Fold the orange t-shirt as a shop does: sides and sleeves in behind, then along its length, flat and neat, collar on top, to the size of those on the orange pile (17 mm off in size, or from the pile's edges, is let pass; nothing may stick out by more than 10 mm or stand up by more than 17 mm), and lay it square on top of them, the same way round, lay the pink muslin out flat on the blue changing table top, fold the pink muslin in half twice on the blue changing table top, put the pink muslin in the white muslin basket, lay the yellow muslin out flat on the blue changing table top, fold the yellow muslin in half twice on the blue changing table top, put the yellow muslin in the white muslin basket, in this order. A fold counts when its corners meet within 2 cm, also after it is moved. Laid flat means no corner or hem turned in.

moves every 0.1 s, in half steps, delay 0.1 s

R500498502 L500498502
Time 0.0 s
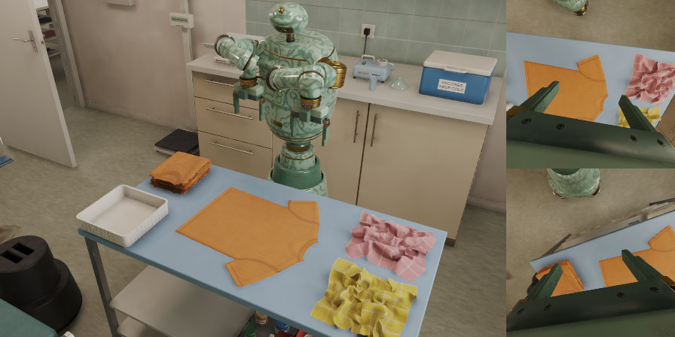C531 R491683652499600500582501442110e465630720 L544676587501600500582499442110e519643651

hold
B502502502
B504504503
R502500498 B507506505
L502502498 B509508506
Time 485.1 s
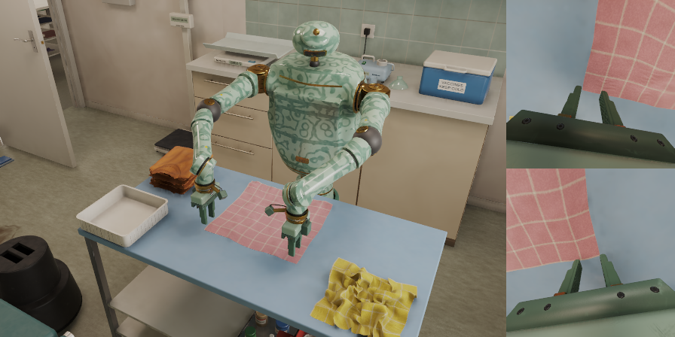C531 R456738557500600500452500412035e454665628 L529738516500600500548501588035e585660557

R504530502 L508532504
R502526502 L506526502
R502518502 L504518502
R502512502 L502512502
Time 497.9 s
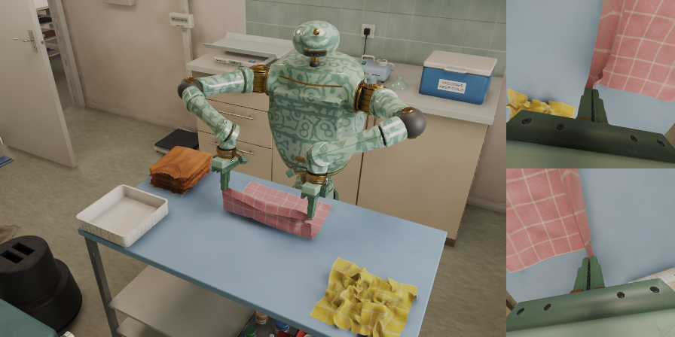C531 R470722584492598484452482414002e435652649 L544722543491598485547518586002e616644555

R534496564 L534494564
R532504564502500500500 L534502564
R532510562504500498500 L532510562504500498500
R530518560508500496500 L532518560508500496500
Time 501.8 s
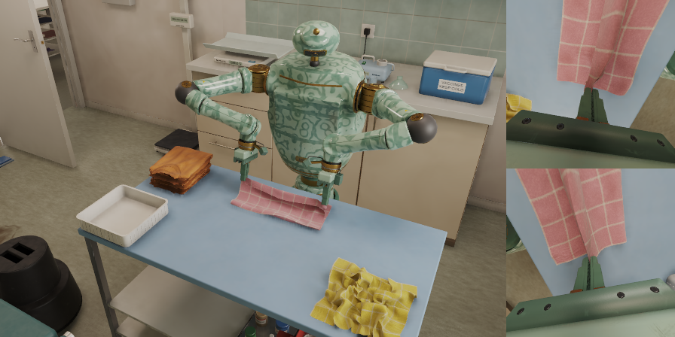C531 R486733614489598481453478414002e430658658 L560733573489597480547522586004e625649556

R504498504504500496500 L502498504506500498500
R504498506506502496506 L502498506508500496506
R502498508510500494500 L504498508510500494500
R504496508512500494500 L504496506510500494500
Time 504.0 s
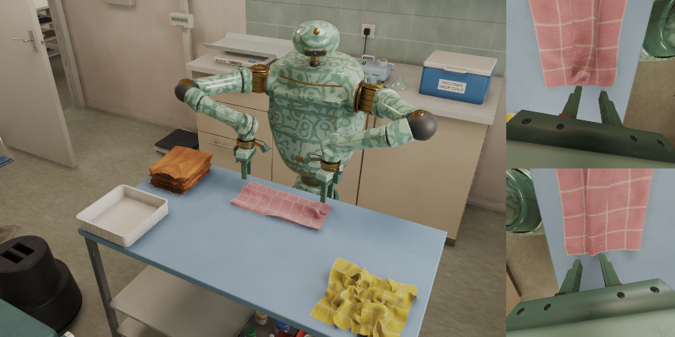C531 R488731618498600496474495403033e430656658 L562731577497600496568504573033e625646557

R508500510502472500500 L504500510500526500500
R508500510502470500500 L502500512500528500500e494488500
R508500510500470500500 L504502512500530498500
R506502510502470500500 L504502510500532498500
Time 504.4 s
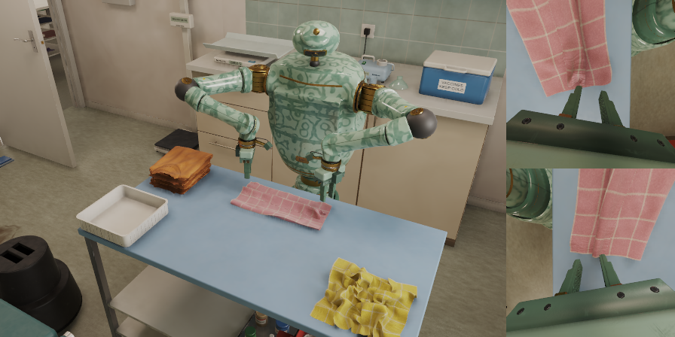C531 R490731620499600497493497400033e431655657 L562731579497600497580504560033e624645557

R506502510502468500500 L502500510502534498500
R508502508502468500500 L504502510502532498500
R508502510502468500500 L504502510500532498500
R508502510502466500500 L504502512500534500500
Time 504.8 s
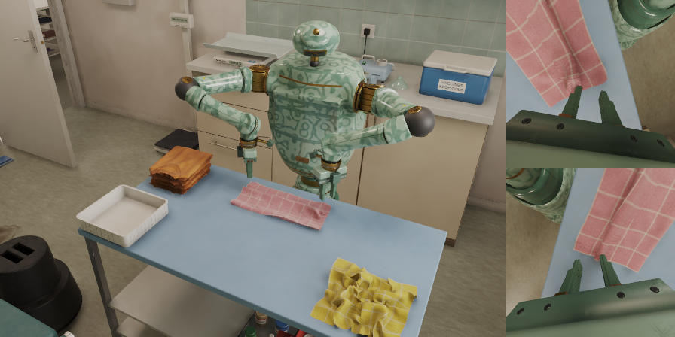C531 R491732621499600498516498401033e431654656 L563732581498600498592502539033e623643557

R508502510502466500500 L504502512502534500500
R508502510502466500500 L504504510502532498500
R508502508502466500500 L502504510500534498500e492504498
R506504508502468500500 L502504510500534498500e500510496
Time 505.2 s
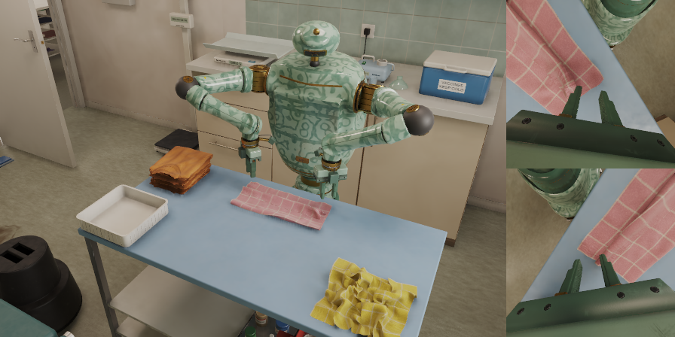C531 R493732624500600499541499409033e432652655 L564732583499600499599501515033e622642556

R506504508502468500500 L504504510502532498500
R506504508502468500500 L504504508502530498500
R506504508500470500500 L502504508500530500500
R508508508500472500500 L502508510500530500500e496508498
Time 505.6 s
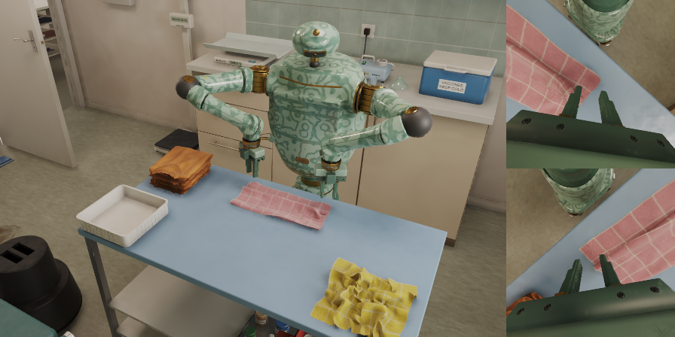C531 R494733625500600500561501421033e433651653 L564733585500600500600500491033e621643556

R506510506500472500500 L502512508500528500500e498522498
R506512504500474500500 L502514506500526500500
R504514504500476500500 L502514506500524500500
R504514506500476500500 L500512506500522500500
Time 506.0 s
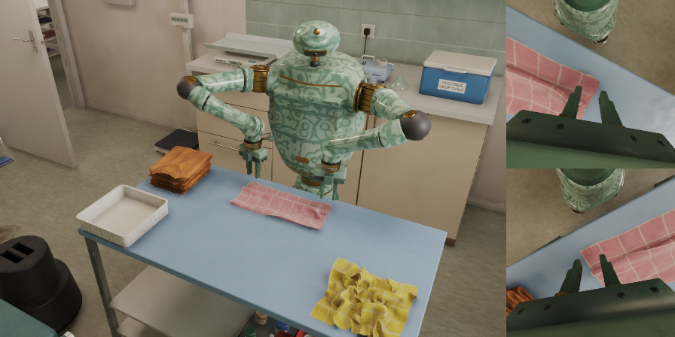C531 R495736626500600500576501435033e434651651 L564736587500600500596500471033e620646556

R504512506500478500500 L502512506500522500500
R504510504500482500500 L502512506500520502500
R504510504500484500500 L502510504500518502500
R504510504500484500500 L502508504500514500500e502512498
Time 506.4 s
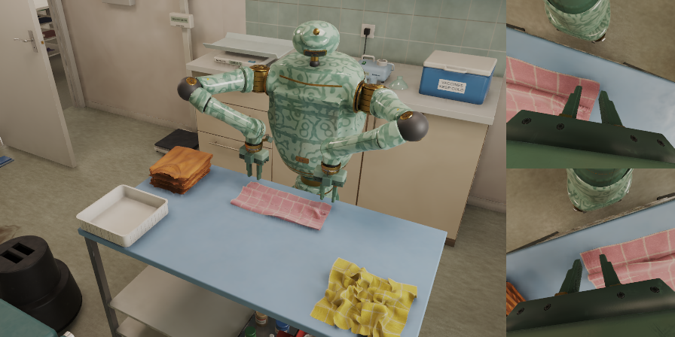C531 R496739627500600500585501447033e435651650 L565739588499600500590501457033e618647555

L500504502500508500500
hold
hold
hold
R498510500498500498500 L498510504
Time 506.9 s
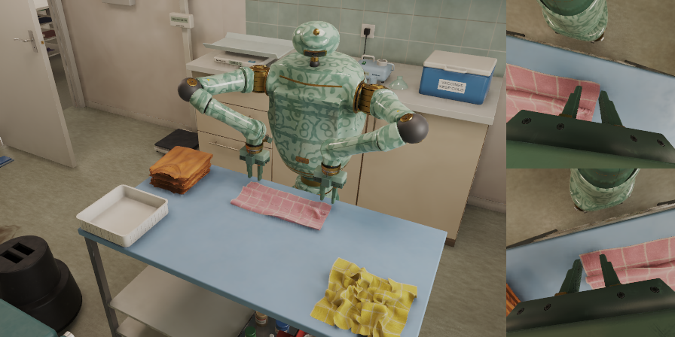C531 R496740627500600500588501452033e435652649 L565740588499600500588501452033e618648555

R498520500 L496518506498500498500
R498522500 L496522506
R500520498 L498520506
R500514498 L500514504
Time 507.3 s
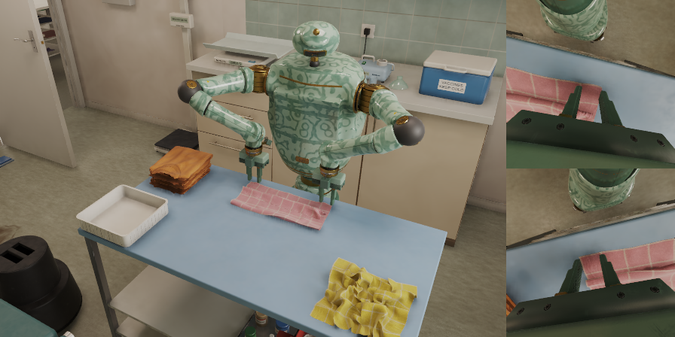C531 R496743627501600500588499452033e435654649 L564743589500600500588499452033e615651554

R500508500 L500508502
R500504502 L500504500
hold
hold
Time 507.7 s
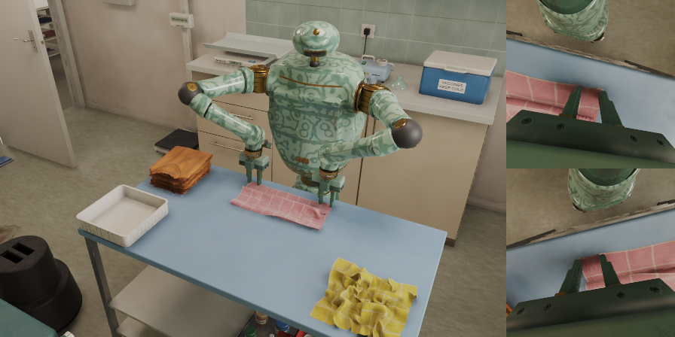C531 R496745627500600500588499452033e435656649 L564745589500600500588500452033e614652554

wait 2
R500502500 L500502500
R500504500 L500504500
R500504500 L500506502
R500504500 L500504502
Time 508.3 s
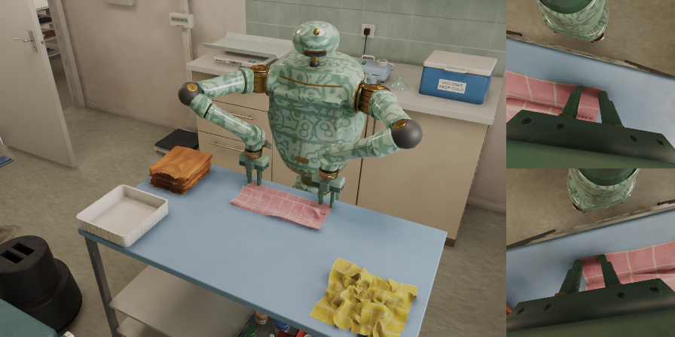C531 R496746627500600500588499452033e435656648 L564746589500600500588500452033e614653554

R500506502 L500506502
hold
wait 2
R500504500 L502504502
hold
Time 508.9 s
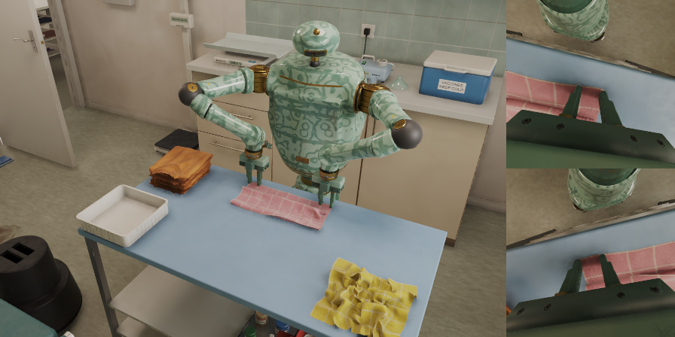C531 R496746627500600500588500452033e435656648 L564746589500600500588500452033e614653554

hold
hold
L500504502500500500500
hold
L500504500502500500500
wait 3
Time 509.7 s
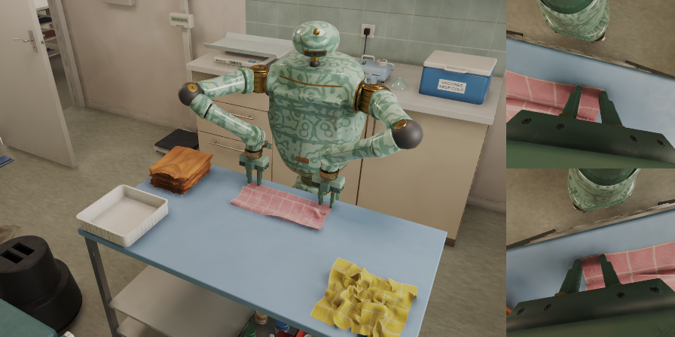C531 R496746627500600500588500452033e435656648 L564746589500600500588500452033e615653554

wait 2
R500506500502500502500
hold
R500504502
hold
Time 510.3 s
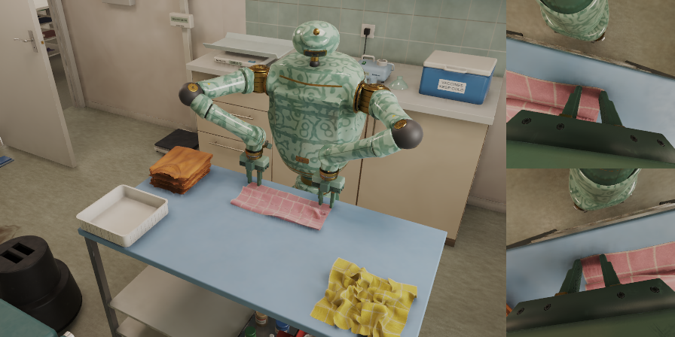C531 R496746627499600500588501452033e436656647 L564746589500600500588500452033e615653554

hold
hold
hold
R500504500500500500496 L500506502500500500496
R502506500
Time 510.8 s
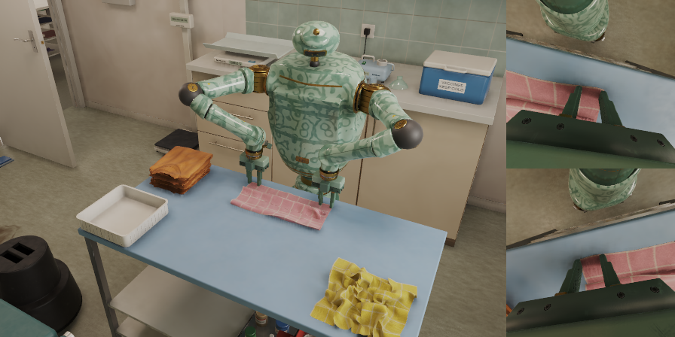C531 R496746627499600500588500452031e436656648 L564746589500600500588500452031e615653554

R502504500500500500496 L498504502500500500496
R504504500
R504506500500500500495 L498504502500500500496
L498506504
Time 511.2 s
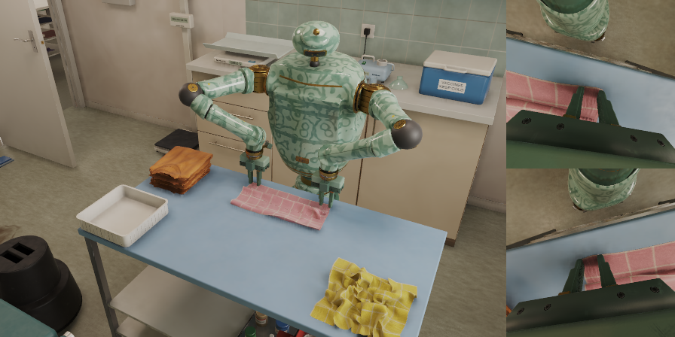C531 R496746627500600500588500452021e436656647 L563746589500600500588500452022e614653554

R502504498500500500497 L498504504500500502496
R504504498 L496504504
R504504498500500500495 L496504502502500500496
L496506502
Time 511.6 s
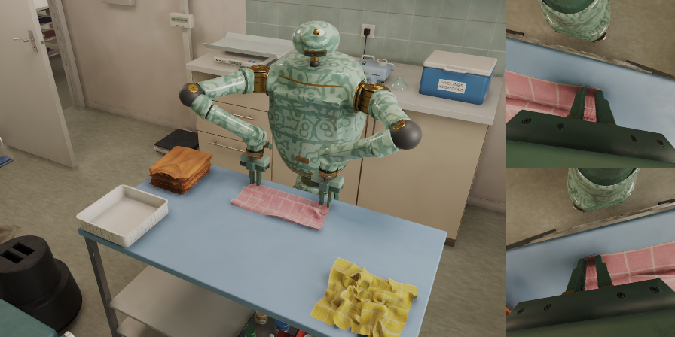C531 R497746626499600500588500452014e436657647 L563746590499600500588501452015e614653554

R502506498500500498496 L496504502500500500495
R504504498 L496504502
R504504498500500500497 L496504502500500500497
L496504502
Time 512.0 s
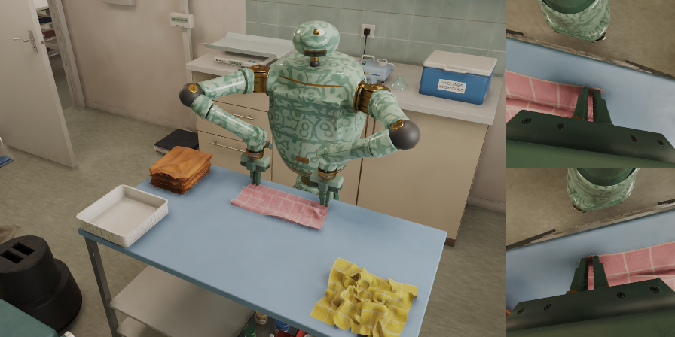C531 R497746626500600500588500452005e436657647 L562746590500600500588500452005e613653554

R504504498500500500497 L496506502502500502497
R504504498 L496504504
R504506498
hold
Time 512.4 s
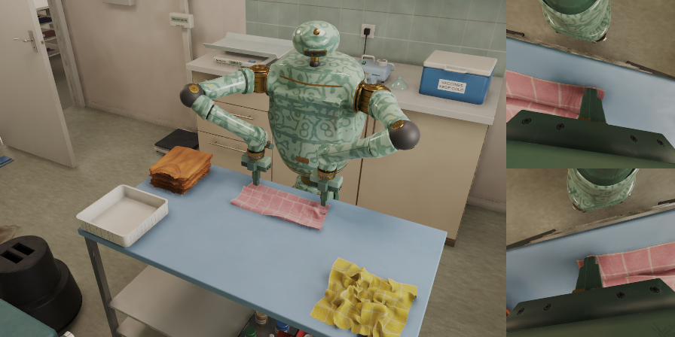C531 R498746626499600500588501452000e437657646 L562746590499600500588501453000e612654554

R504504500 L498504502
hold
hold
R502504500
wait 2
R502496500500500496500 L498498502500502500500
R502488500500498494513 L498490502500502500513
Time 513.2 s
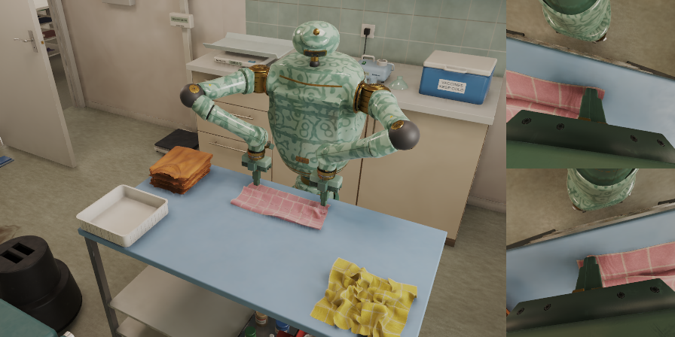C531 R498746626499600500588500452000e437657645 L562746590499600500588501453000e612654554

R500482502 L500484502
R498482502500500500540 L504482502500500502535
R496488504500502500531 L506488502
R496494504 L506494502
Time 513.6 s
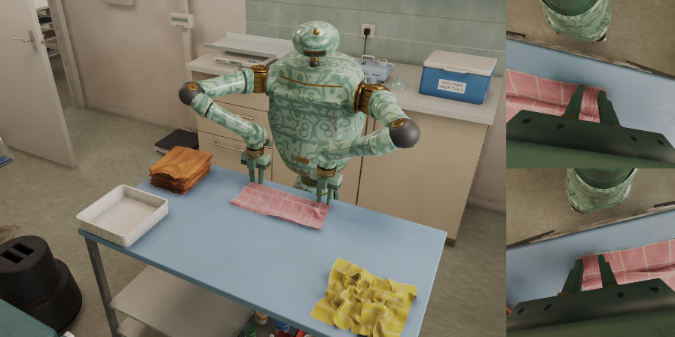C531 R498743626502600500588498452044e436655648 L562743591499600500588501452045e614651554

R496502504500500500500 L506502502
R496506502 L504506502
R498508502 L502508500
R500510502 L500510500
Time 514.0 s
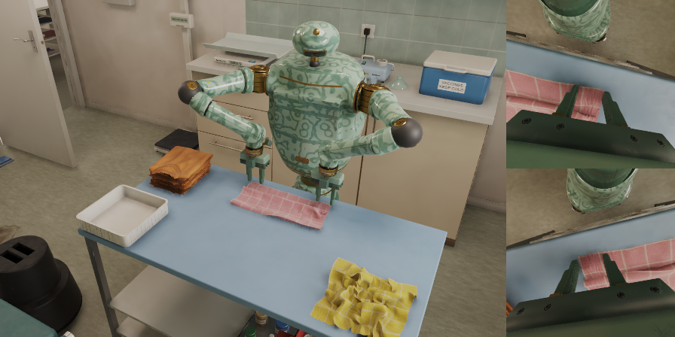C531 R497743626502600500588498452044e435655648 L563743591499600500588501452045e614652554

hold
hold
hold
R500500500
R500504500 L500504500
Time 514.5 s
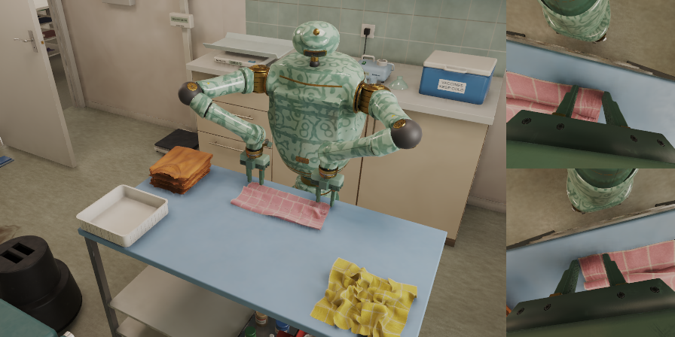C531 R497744627502600500588498452044e435656648 L563745591499600500588501452045e614653554

R500506500 L500506500
R502506500 L500506502
R502504500 L500504502
R500504502 L500504500
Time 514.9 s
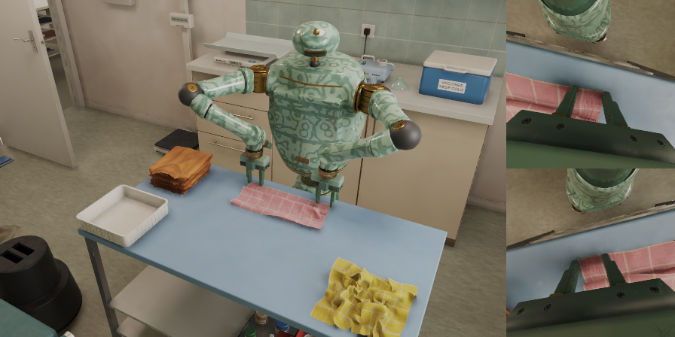C531 R497746627502600500588498452044e435656648 L563746591499600500588501452045e614653554

R500506502 L502504500
R500506500 L502506500
R500506500
hold
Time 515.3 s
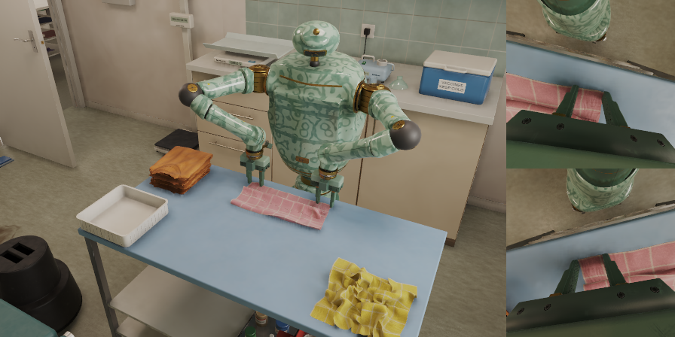C531 R497746627501600500588499452044e436657648 L563746591499600500588501452045e613654554

L500504500502500500500
hold
R500504500
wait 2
L500504500500500500500
R500504500500500500500 L500504500500500498500
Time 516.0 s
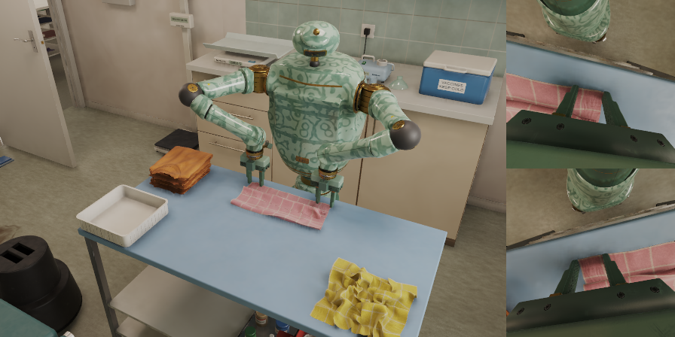C531 R497746627501600500588499452044e436657648 L563746591499600500587501452045e613654554

hold
hold
L502506500
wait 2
L500504500
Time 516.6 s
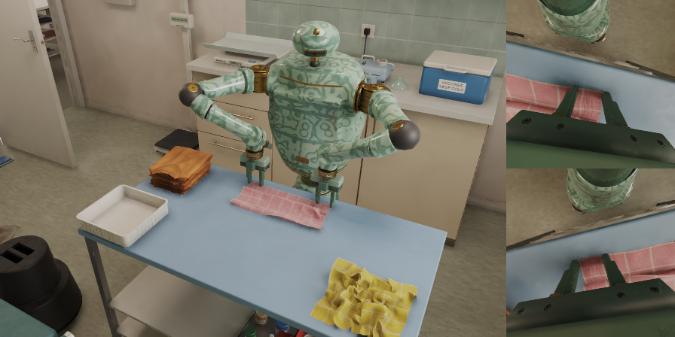C531 R497746627501600500588499452044e436657647 L563746591500600500588500452045e613653554

hold
hold
hold
R500504500500500502500
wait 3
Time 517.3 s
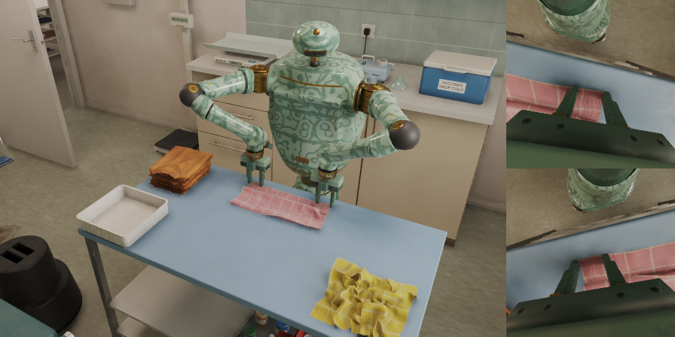C531 R497746627500600500588500452044e436657647 L563746591500600500588500452045e613653554

hold
R500506500
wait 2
R502504500500498500494 L500504500500500500494
R504504498 L498504502
R504504498500500500495 L496506504500500500495
R506504498 L494504504
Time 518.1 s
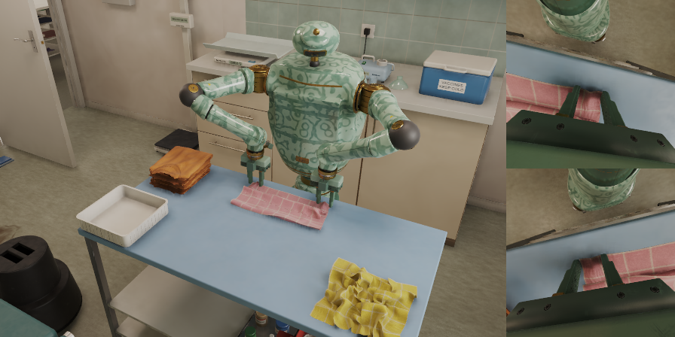C531 R497746626500600500588500452038e436657646 L563746591500600500588500452039e612654554

R506504498500500500495 L494504504500500500495
R506506498 L494504504
R506504498 L496506502
hold
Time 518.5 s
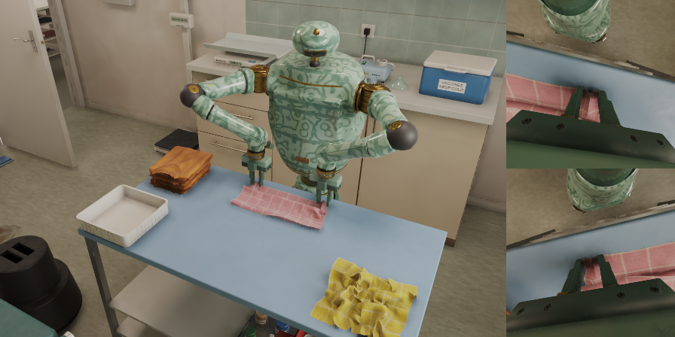C531 R498746626500600500588500452028e437657645 L561746592500600499588500452029e611654554

L498504500
hold
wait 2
R502504500502500500494 L498504502500500500494
L496504502
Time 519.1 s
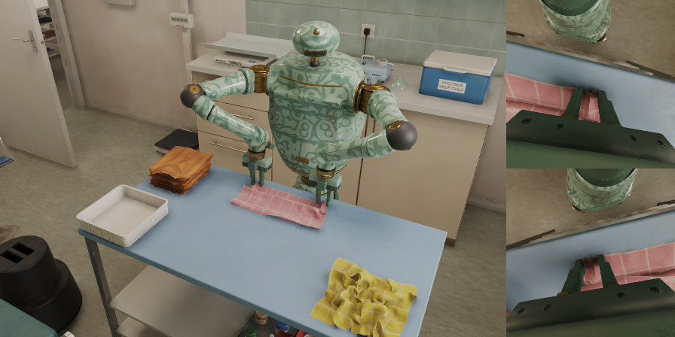C531 R499746626500600500588500452028e438657645 L561746592500600500588500452029e610654554

R504504498500500498494 L496506502502500500495
R504506498 L496504502
R504504498500500500494 L496504502500500500494
R506504498 L496504504
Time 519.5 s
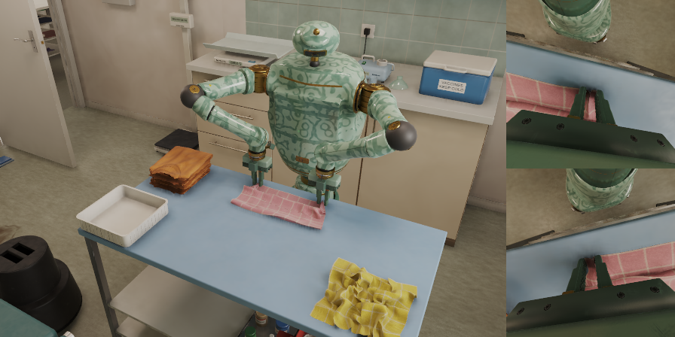C531 R499746625501600500588499452018e438657645 L561746592500600500588500452018e610654554

R506506498500500500496 L496506504500500500496
R504504498 L494504504
R504504498500500498496 L494504504502502502497
R506504496
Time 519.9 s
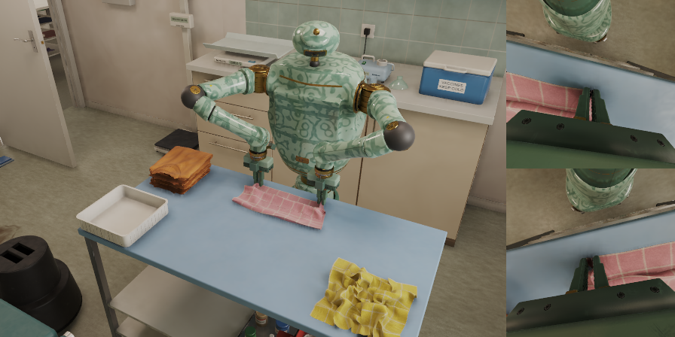C531 R500746625500600500588500452011e438657644 L560746592500600500588500452006e608654554

L496506502
L498506502500500500500
R500506500500500500497 L498504502500500500497
hold
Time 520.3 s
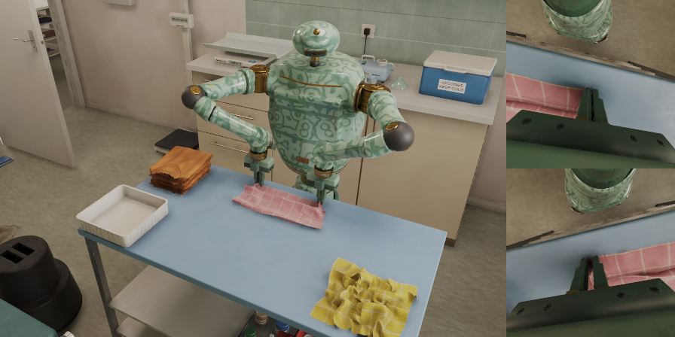C531 R501746625501600500588500452010e439658643 L559746593499600500588501452002e608654554

hold
R500504500 L498504502502500500504
hold
R500504500498500500497
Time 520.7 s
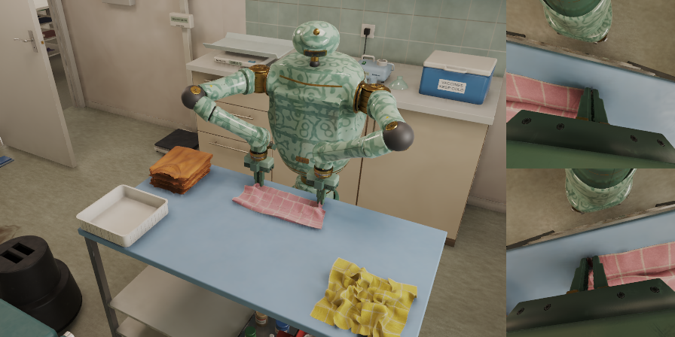C531 R501746625501600501588500452010e439658643 L559746593500600500588500452002e608654554

hold
R500504500500500500500
hold
hold
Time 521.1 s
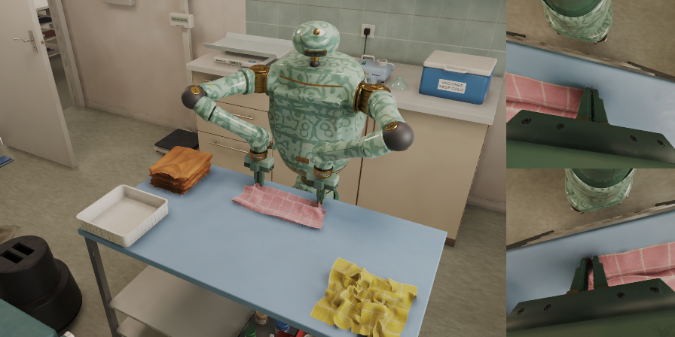C531 R501746625500600500588500452009e439658643 L559746593500600500588500452002e608654554

R500498498 L500496500
R500488498 L498488500
R500480498500500500497 L498478500
R500476498498500500497 L500472498
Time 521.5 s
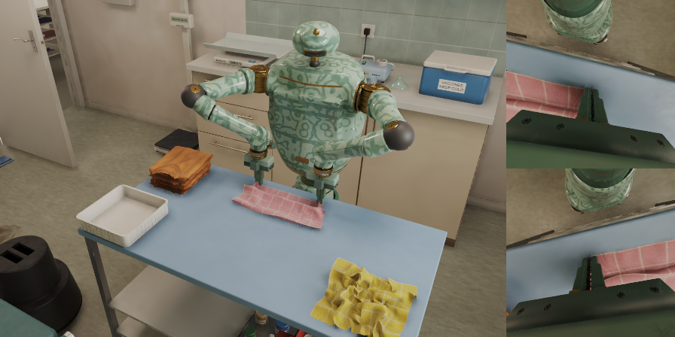C531 R501744624500600500588500452003e439656643 L559744593499600501588501452002e608654554

R498470498 L500470498498500500500
R498466498498500502500 L498468496496500502500
R498466496496500502500 L498466496496500502500
R498466496496500502504 L498466496496500502500
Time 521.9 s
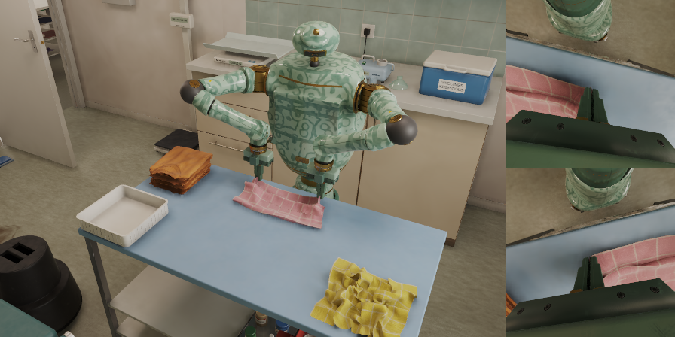C531 R500738624500600499588500452002e438652644 L558738592498600499588501452002e610649554

R498468496496500502500 L498468496
R498472498 L498472498498500502500
R498476498498500502500 L498476498498500502500
R498480498498500502500 L500480498
